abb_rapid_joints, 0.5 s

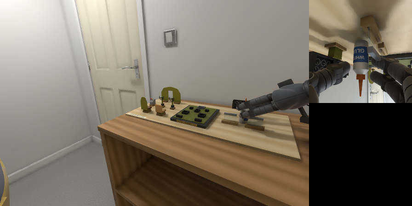R joints 99 75 -120 106 -17 25 -21, 774 -367 68, 39 75 -54, -88 48 3, 36, tips 0 -30 177, 15 29 178, -15 29 178. Torso joints 622. Base. Camera 170 -375 277, 77 56 -30, 57 -82 -7
MoveAbsJ [98.7,74.7,-120.4,105.6,-17.1,24.8,-20.6], vmax, fine, tool0;
g_MoveTo 36.5;
Set_thumb [0.0,-30.1,176.8];
Set_index [15.2,28.9,178.2];
Set_middle [-15.2,28.8,178.1];
Set_torso [621.9];
Set_base [0.0,0.0,0.0];

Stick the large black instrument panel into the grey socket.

MoveAbsJ [108.2,70.7,-115.5,105.5,-43.9,21.6,-26.1], vmax, fine, tool0;
g_MoveTo 36.7;
Set_thumb [0.0,-29.4,176.8];
Set_index [15.2,29.0,178.2];
Set_middle [-15.2,29.3,178.1];
Set_torso [620.2];
Set_base [0.1,0.1,0.1];
